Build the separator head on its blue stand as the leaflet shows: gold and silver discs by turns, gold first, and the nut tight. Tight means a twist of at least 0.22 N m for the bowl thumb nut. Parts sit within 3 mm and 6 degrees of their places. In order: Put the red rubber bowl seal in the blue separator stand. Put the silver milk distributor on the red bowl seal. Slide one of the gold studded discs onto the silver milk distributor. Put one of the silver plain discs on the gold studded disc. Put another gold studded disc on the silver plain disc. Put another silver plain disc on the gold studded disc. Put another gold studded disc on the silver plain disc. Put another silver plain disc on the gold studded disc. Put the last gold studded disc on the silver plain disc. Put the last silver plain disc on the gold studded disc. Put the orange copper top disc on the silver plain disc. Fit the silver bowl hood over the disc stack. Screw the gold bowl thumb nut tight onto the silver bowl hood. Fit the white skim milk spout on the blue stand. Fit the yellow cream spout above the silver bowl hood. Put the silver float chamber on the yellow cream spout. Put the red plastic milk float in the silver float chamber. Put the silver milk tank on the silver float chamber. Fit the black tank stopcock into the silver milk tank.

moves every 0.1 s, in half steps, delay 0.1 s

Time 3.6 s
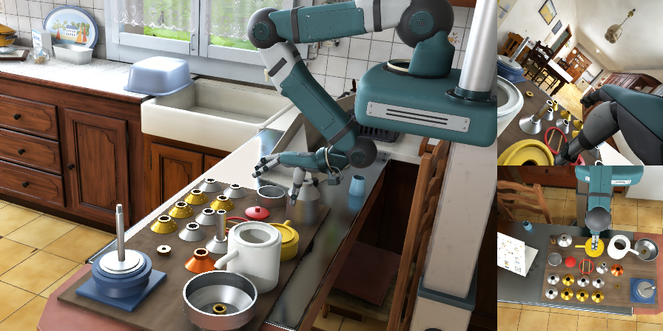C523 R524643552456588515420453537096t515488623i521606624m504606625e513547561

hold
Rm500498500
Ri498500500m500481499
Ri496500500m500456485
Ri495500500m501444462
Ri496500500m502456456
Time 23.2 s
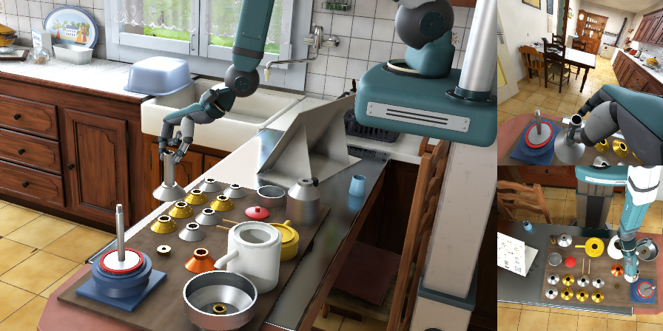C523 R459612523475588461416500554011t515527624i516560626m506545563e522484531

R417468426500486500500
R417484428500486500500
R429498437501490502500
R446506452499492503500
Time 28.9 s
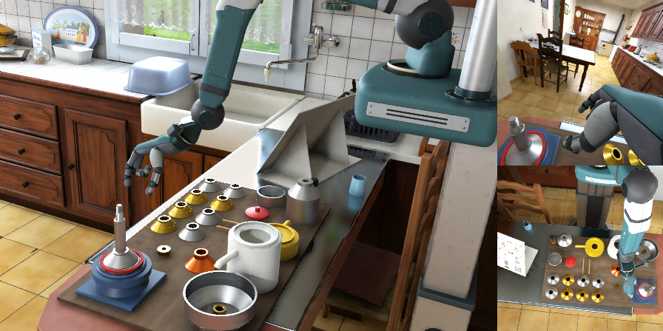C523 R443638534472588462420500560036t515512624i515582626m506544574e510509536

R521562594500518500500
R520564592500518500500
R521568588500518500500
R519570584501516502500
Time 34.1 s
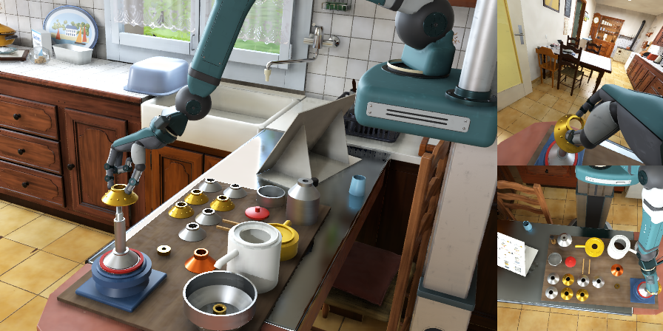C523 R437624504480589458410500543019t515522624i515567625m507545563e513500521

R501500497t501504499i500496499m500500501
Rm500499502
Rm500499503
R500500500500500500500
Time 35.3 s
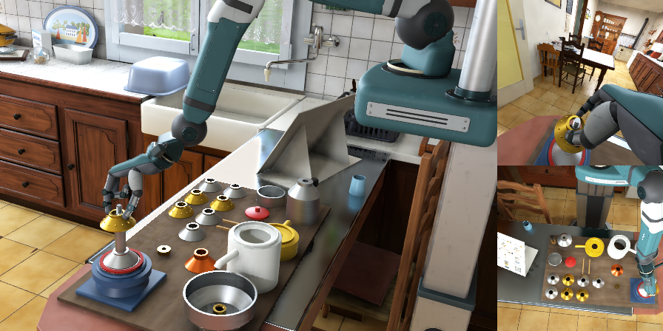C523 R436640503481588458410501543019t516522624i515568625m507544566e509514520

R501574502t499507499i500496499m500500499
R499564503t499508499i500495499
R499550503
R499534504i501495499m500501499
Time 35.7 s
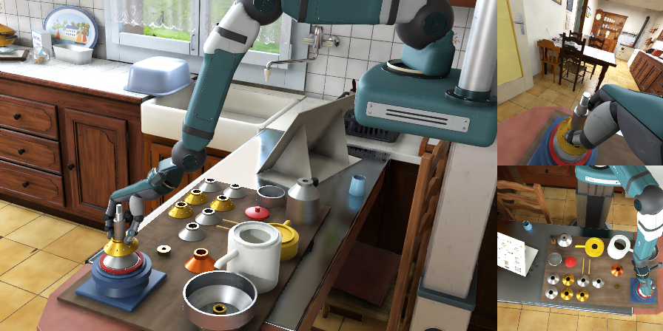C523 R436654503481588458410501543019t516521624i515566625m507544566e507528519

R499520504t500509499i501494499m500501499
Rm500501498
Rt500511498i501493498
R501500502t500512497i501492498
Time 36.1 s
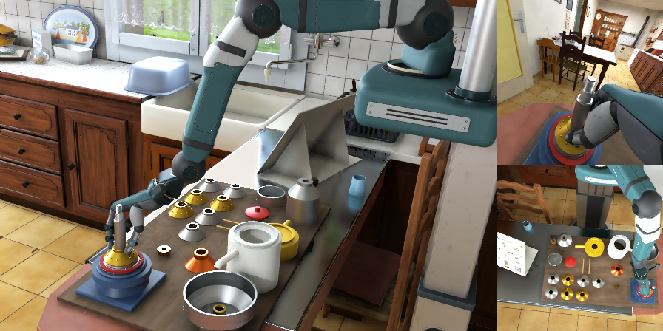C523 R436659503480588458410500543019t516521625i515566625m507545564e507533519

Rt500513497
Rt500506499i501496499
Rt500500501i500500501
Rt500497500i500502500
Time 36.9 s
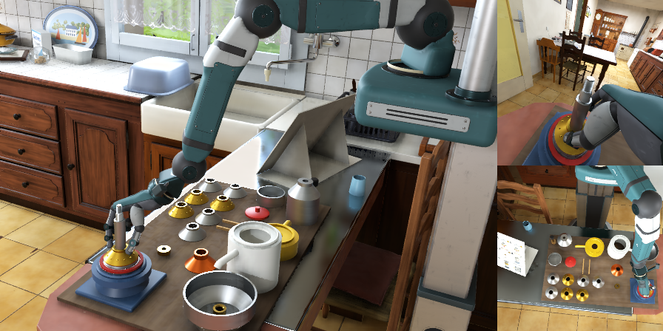C523 R436659503480588458410500543026t516517624i516570625m507545564e507533520

Rt499502500m499500506
Rm499500505
hold
Rm500500503
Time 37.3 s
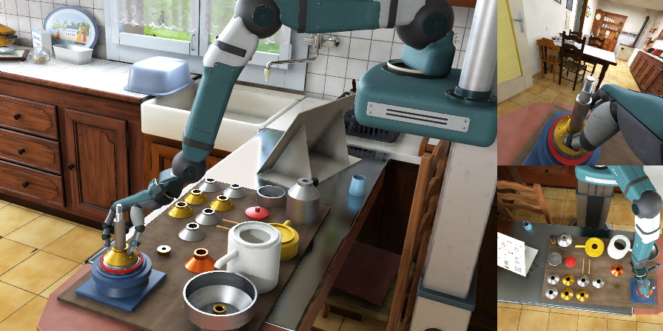C523 R436659503480588458410500543030t515516624i516577625m506544571e507533520

hold
hold
R500482500t500495500i500505500
R500460500
R500430500
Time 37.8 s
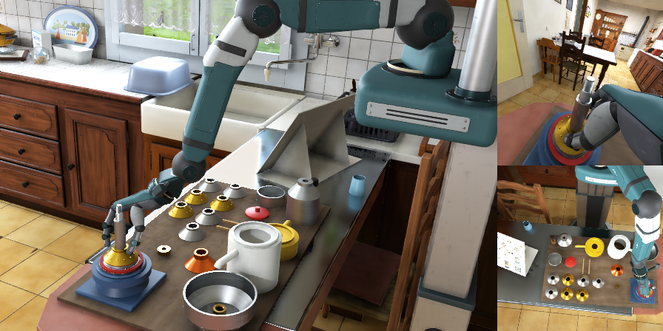C523 R436659503480588458410500543030t515516624i516577625m506544574e507532520

R500410500
R500396500
R501394502500500500500
R505408509500502500500
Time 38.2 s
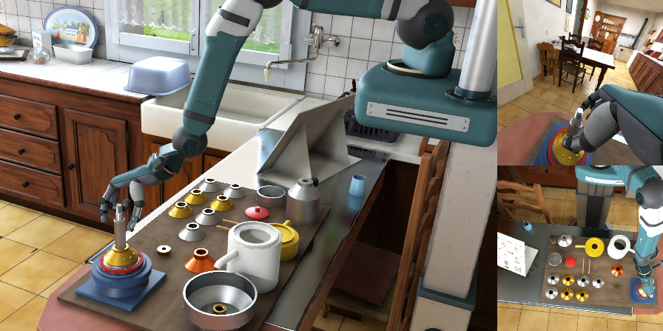C523 R436642503480588458410500543036t515512624i516581625m506544574e508516520

R514430523500504500500
R530466547500508500500
R544498570500512500500
R552526582499516498500
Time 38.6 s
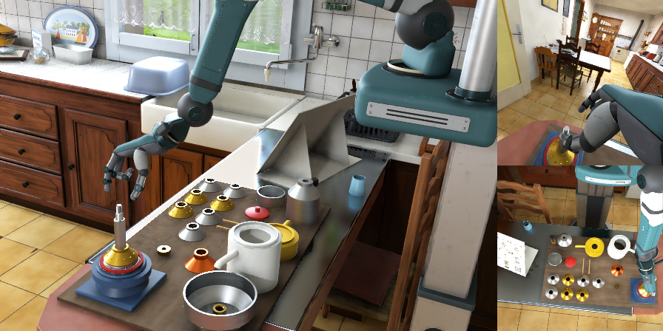C523 R439627508478588458411499546036t515512624i516581625m506544574e512502523

R552542586499516498500
R552552586500518500500
R552556586500518500500
R551558584500518500500
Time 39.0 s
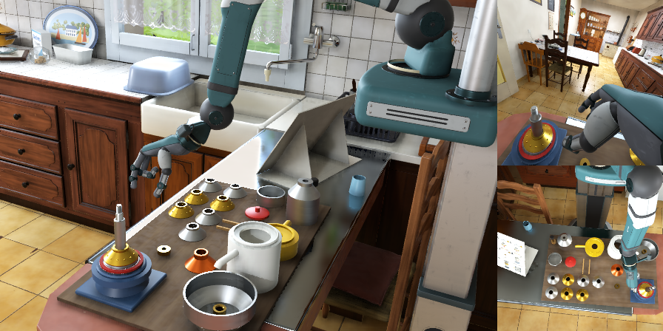C523 R449634525474588461417500556036t515512624i516581625m506544574e511504532

R550560582500518500500
R550566580500518500500
R547570579502518499500
R545574578502518499500
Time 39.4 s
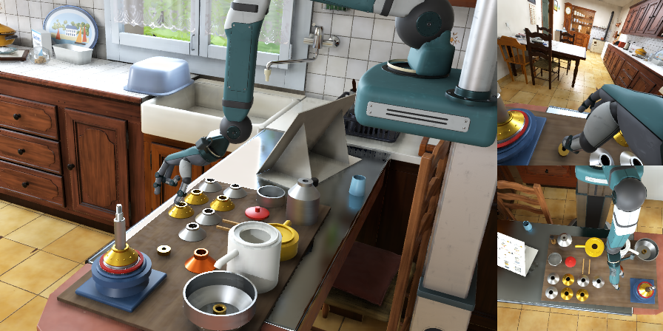C523 R460648543469588465426500567036t515512624i516581625m506544574e509518545

R543576574500518500500
R541578567500516500500
R536574560500514500500
R528562546500512500500
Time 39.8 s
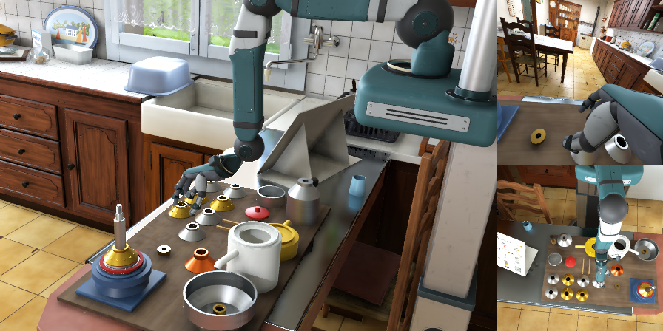C523 R468662556465588468433501574036t515512624i516581625m506544574e509529553

R519544532
R510522518503504501500
R505508509
R501502504500500500500
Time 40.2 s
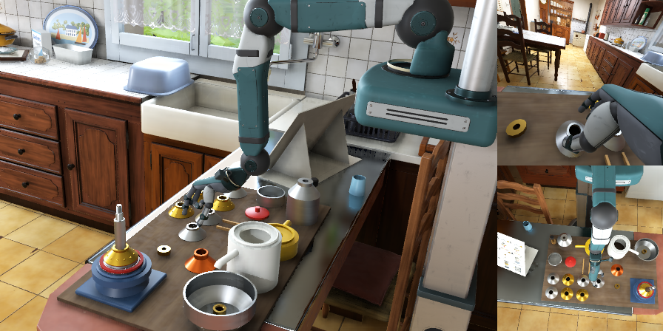C523 R472672562463588471438500578036t515512624i516581625m506544574e511539558

hold
hold
R500512500t500506500i500495500
R500526500
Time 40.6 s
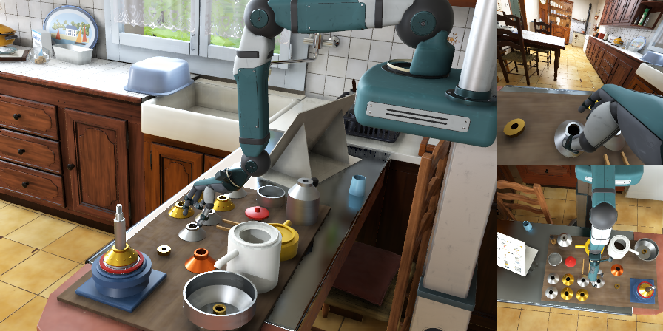C523 R472672563463588471438500578036t515512624i516581625m506544574e511539558

R500532500t500506500i500495500
R501530502t500504500i500496500
R501518502t500503500i500496500
Rt500503500i500496500
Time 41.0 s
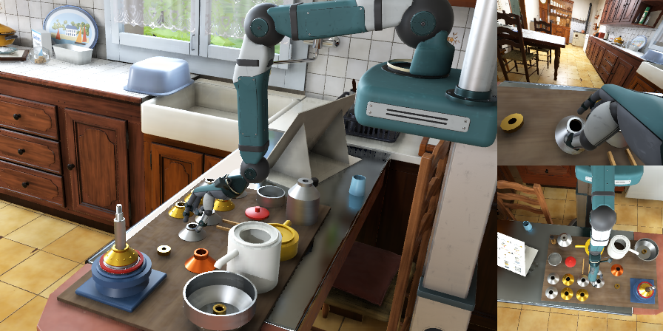C523 R471678563463588471438500578027t515518624i516576625m506544574e512545557

Rt500504500i500497500
Rt500504500i500497500
Rt500504500i500497500
Rt500504500
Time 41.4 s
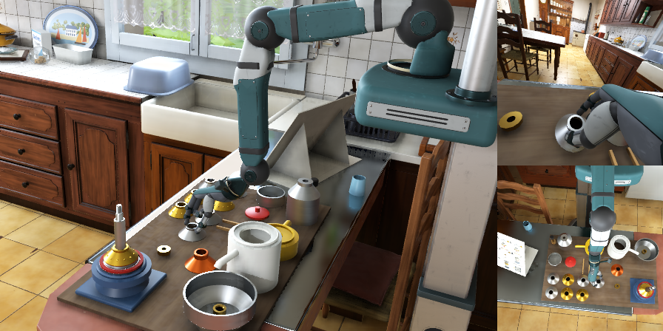C523 R472679563463588471438500578021t515522624i516572625m506544574e512546557

Rt500501500i500497500
Rt500502500i500499500
Rt500505499i500496499m500500497
hold
Rt500507499i500494499m500500497
Rm500500497
Rm500500497
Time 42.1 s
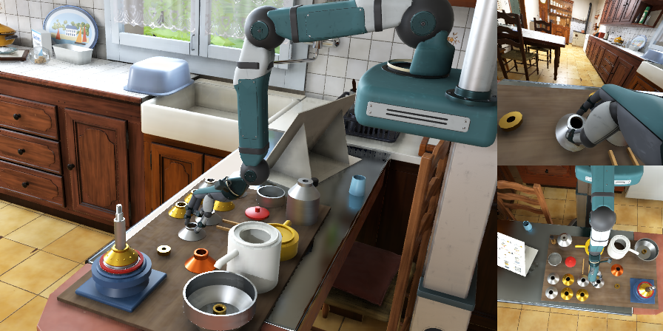C523 R472679563463588471438500578018t516524624i515570625m506544571e512546557

Ri501494499m500500497
Rm500500497
Ri501493499m500500497
Rt500507499m500500497
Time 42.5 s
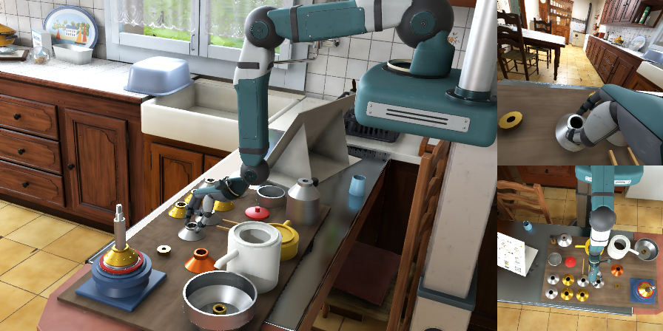C523 R472678563463588471438500578018t516524624i516570625m506544567e512546557

Rm500500497
Rt500508498i501492498
Rm500501498
hold
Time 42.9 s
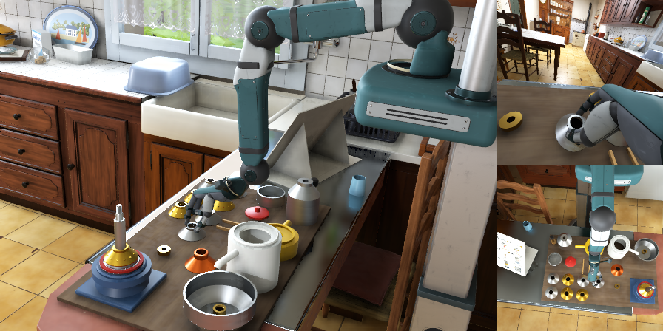C523 R472678563463588471438500578017t515525625i516570625m506544564e512546557

hold
R500490500t500509498m500500499
R499478496
R494456487500496500500i501491498
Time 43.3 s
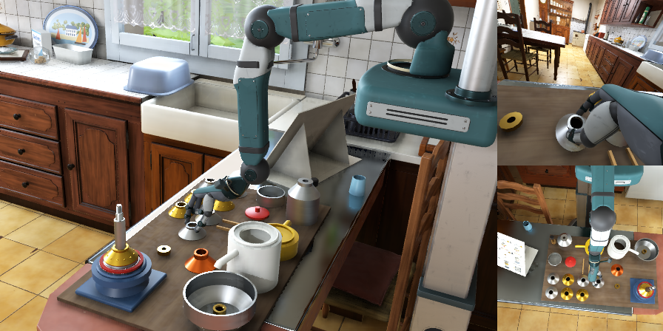C523 R472677563463588471438500578018t515525624i516570625m506545563e512545557

R486436477500494500500t501509498
R477418461500490500500
R469410449500488500500t501510498i500490498
R466408442500486500500
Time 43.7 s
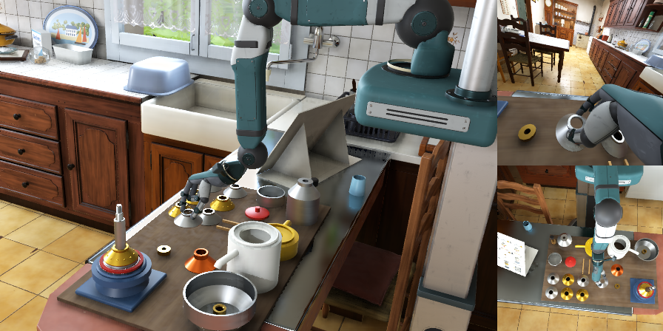C523 R468664557465588469434500575017t515525624i516570625m506545563e510533555

R463408439500484500500i501490498
R462412435500484500500
R461414433500484500500
R460416429500484500500
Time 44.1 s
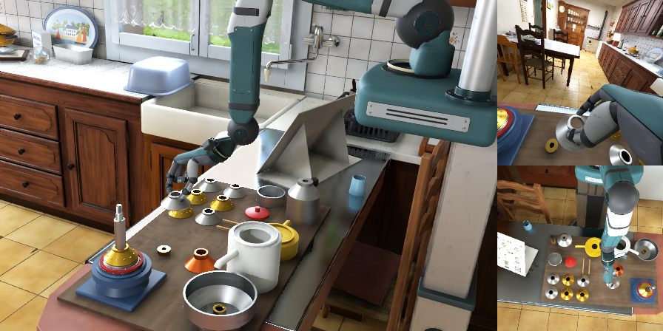C523 R461645545468588466426500567017t515525624i515570625m506545563e510515546

R457420426499484498500
R453426421497484499500
R451436415498482501500
R449448409500482500500
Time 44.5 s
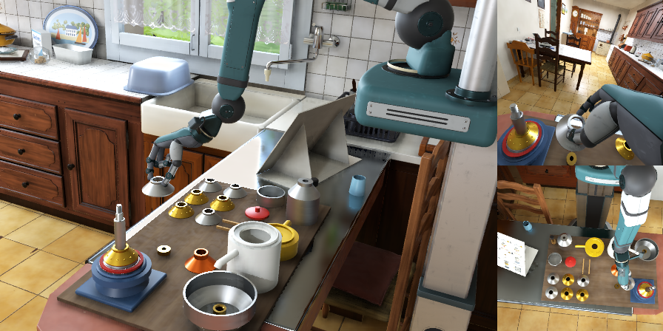C523 R452629530473588462419500559017t515525624i516570625m506545563e513500536

R446462406500480500500
R446480406500482500500
R449494409500484500500
R459504427500488500500
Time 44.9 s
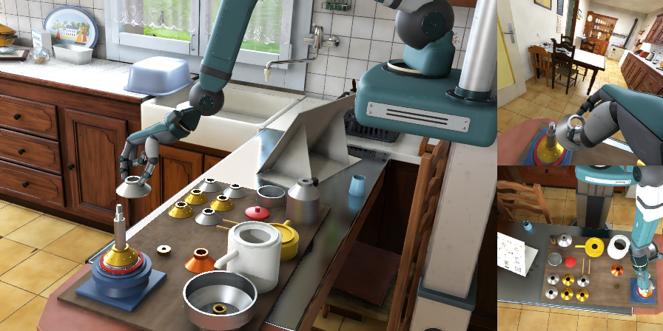C523 R442623512478589459412500547017t515525624i516570625m506545563e514497526

R470506449500492500500
R485504473
hold
R502500499501500502500
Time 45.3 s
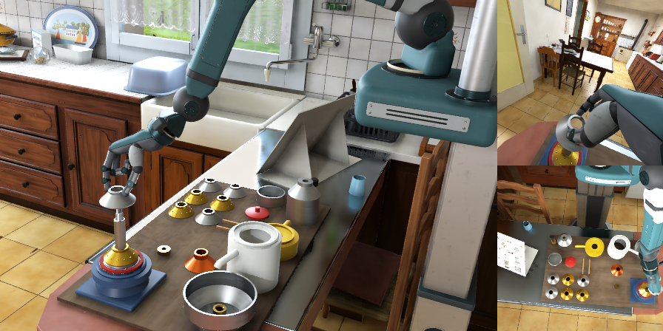C523 R437624503481588458410501543017t515525624i516570625m506545563e513500520

hold
R500500500
R500502500
R502514499500500500500
R504530499
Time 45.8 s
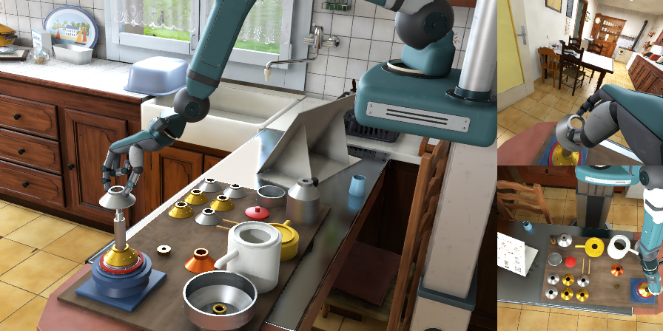C523 R437624503480588458409500542017t515525624i516570625m506545563e513500520

R504550499
R502566499
R500572500
R500572500
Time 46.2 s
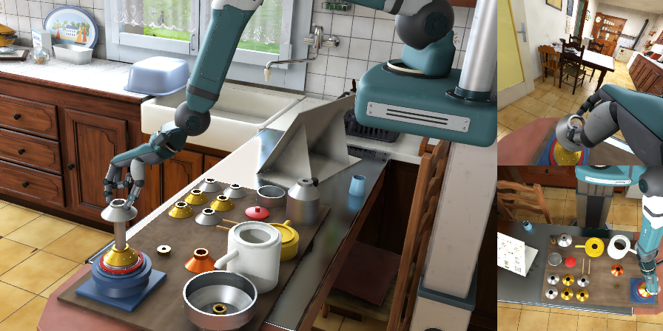C523 R437633502480588458409500542017t515525624i516570625m506545563e510508519

R501572502
R503570501
R501562502t503510498
R501552502
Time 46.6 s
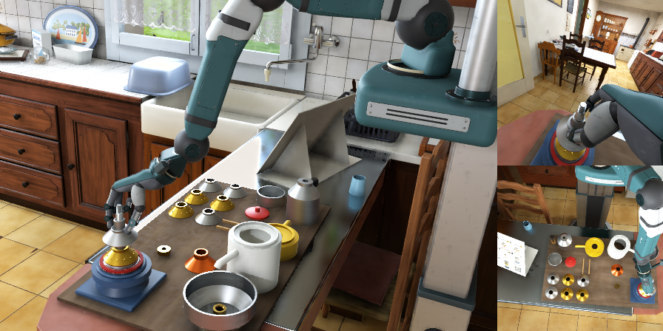C523 R437648502480588458409500542017t515525624i516570625m506545563e507522519

R501538502
R501526502t501508498i501492498
Rt500505499i500495499
Rt499504499i500496499m500500502
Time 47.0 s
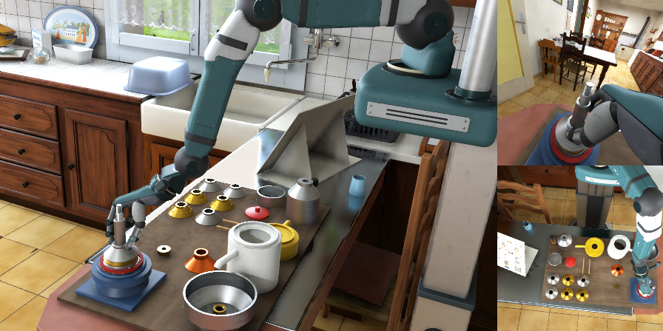C523 R437657502480588458409500542017t517525624i516570625m506545563e507530519

Rm500499503
hold
Rt500503500i500497500
Rt500501500i500499500m500501499
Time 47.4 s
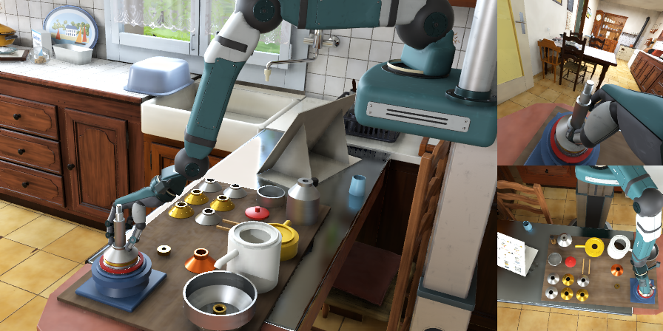C523 R437657502480588458409500542018t516524624i515570625m506544565e507530519

Rt500499500i500501500m500501498
Rt500497500i500503500
Rt500495500i500505500
Rt501496500
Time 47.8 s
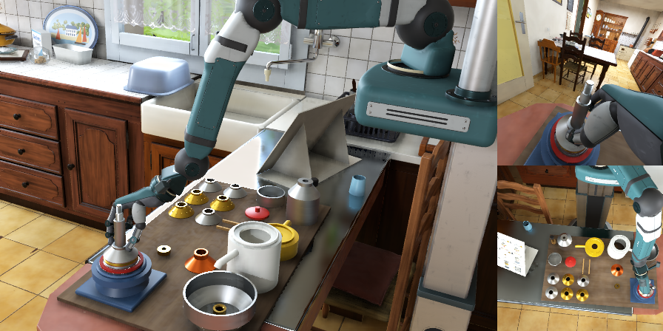C523 R437657502480588458409500542020t515523624i515572625m506545564e507530519

Rt500496500i500502500m500499504
Rt500497500i500501500m500500506
Rm500500506
Rm500500506
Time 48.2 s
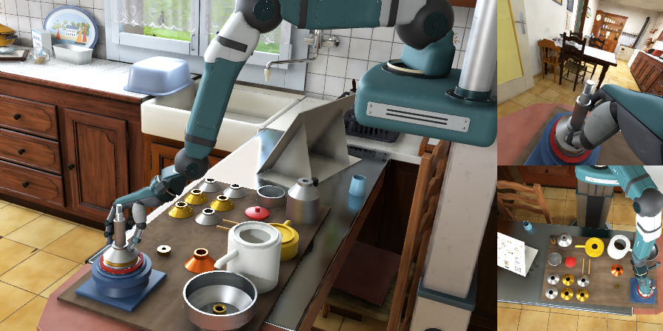C523 R437657502480588458409500542026t516518624i515576625m506544567e507530519

Rm500499505
Rm500499504
hold
R500498500t499495500i500506500
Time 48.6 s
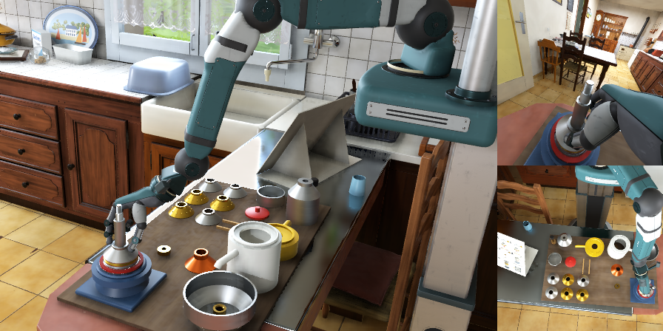C523 R437657502480588458409500542027t515517624i515576625m506543574e507530519

R500482500
R500460500t500495500
R500428500
R500406500
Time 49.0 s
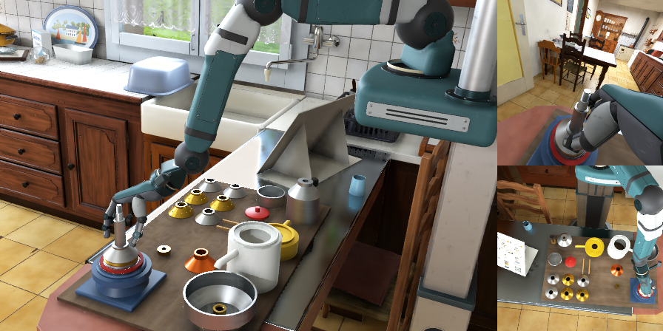C523 R437652502480588458409500542035t515513624i515582625m506543574e507527519

R500392500
R501396504
R508420523500504500500
R513450546499508498500
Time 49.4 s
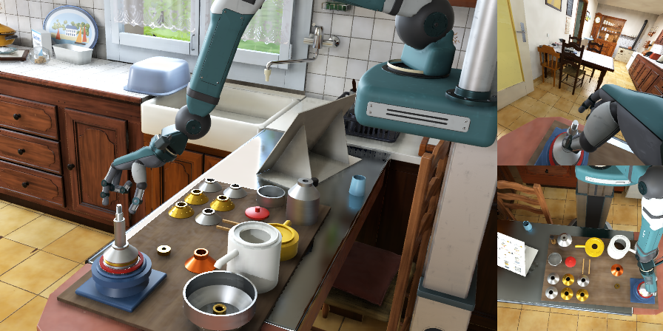C523 R437631503480588458410499543036t515512624i515582625m506543574e510508520

R520488573499514498500
R525514595500518500500
R528536604500520500500
R529544606500520500500
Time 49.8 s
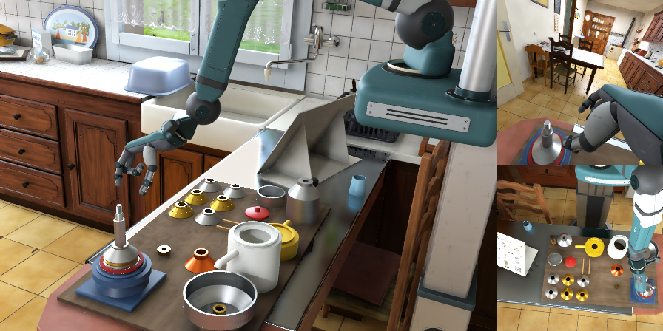C523 R442629519475588460415500552036t515512624i515582625m506543574e512502527

R528550604500520500500
R528552604500520500500
R526554605500520500500
R527554603500520500500
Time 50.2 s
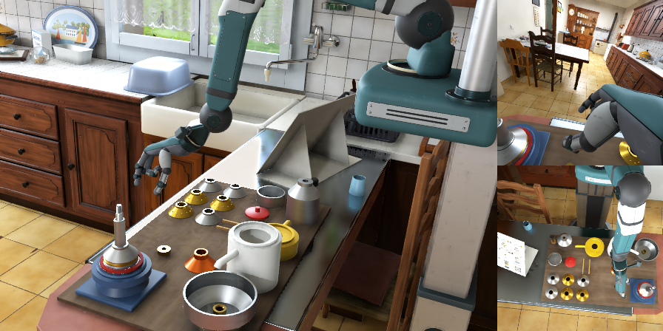C523 R447640540470588464423500564036t515512624i515582625m506543574e510509538

R527554603500520500500
R527554603500520500500
R527556603500520500500
R527558603500520500500
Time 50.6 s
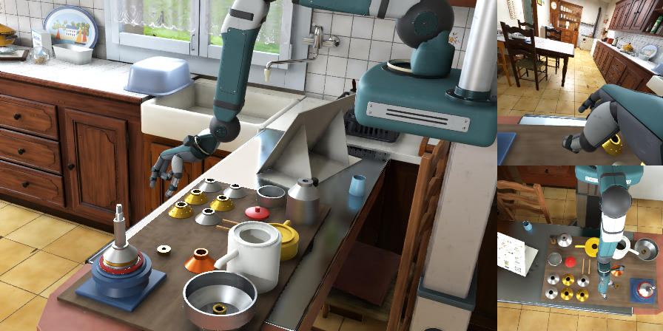C523 R452651560465588468433500574036t515512624i515582625m506543574e510519551

R527558603500520500500
R529558602500520500500
R528560598501520502500
R526558591501518502500
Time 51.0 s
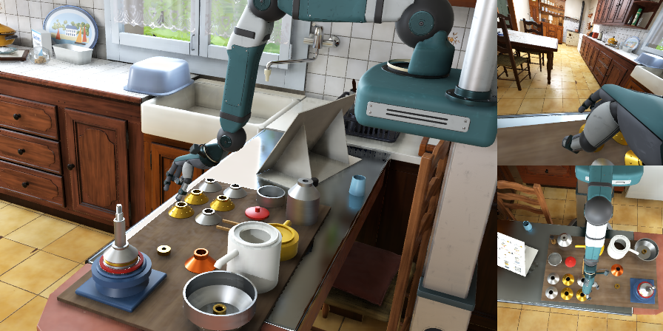C523 R457663580461588473444501583036t515512624i515582625m506543574e513530563

R521546571502514499500
R515532552502510499500
R509516528
R504506513
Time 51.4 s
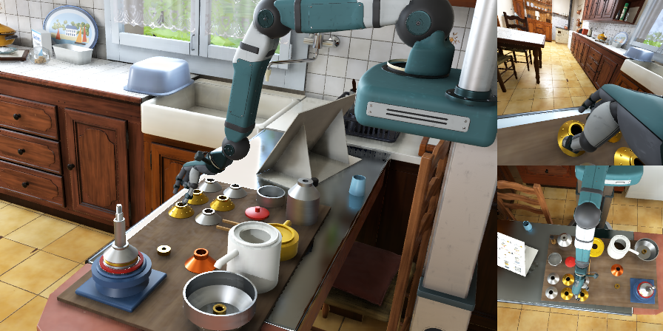C523 R460672593459588477452500588036t515512624i515582625m506543574e517541570

hold
hold
R502512499t500506500i500495500
R502526499
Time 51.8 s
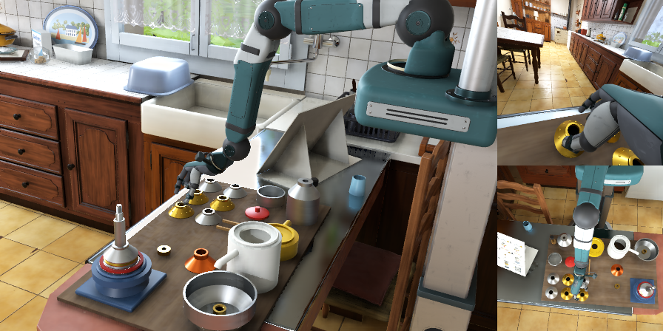C523 R461672593459588478452500588036t515512624i515582625m506543574e517542571

R502534499t500506500i500495500
R500530500t500504500i500495500
R500518500t500504500i500495500
Ri500495500
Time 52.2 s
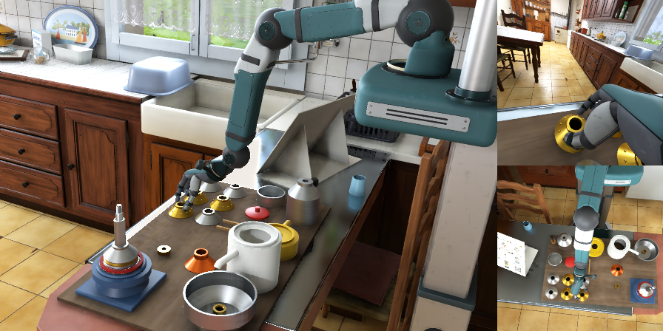C523 R461678593459588478452500588026t515518624i515575625m506543574e518548571

Rt500504500i500495500
Rt500504500i500495500
Rt500504500i500495500
Rt499500500i500495500
Rt500503499i501497499
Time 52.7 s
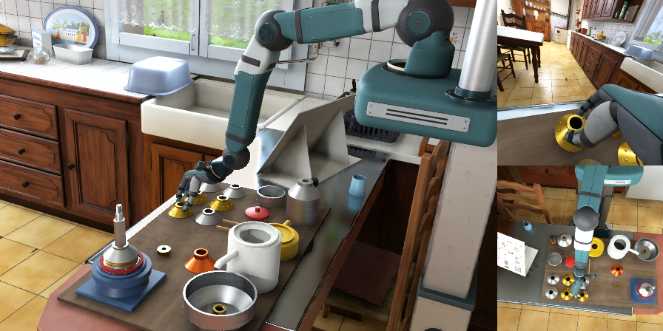C523 R461679593459588478452500588019t515522625i515570625m506543574e518549570

Rt500508498i501494498m500500497
Ri501494498
Rt501509499i501493499m500500497
Rm500500497
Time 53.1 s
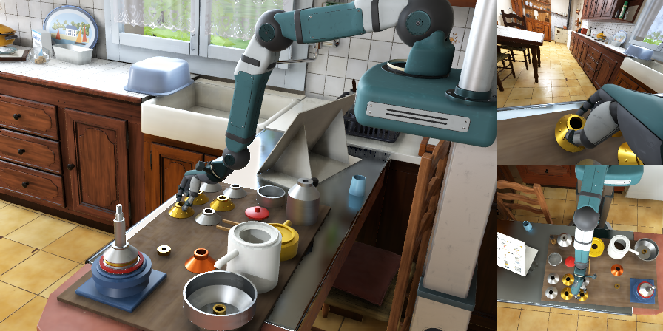C523 R461679593459588478452500588018t515523624i516569625m506543572e518549570

Rm500500497
Rm500500497
Rm500500497
R500492500
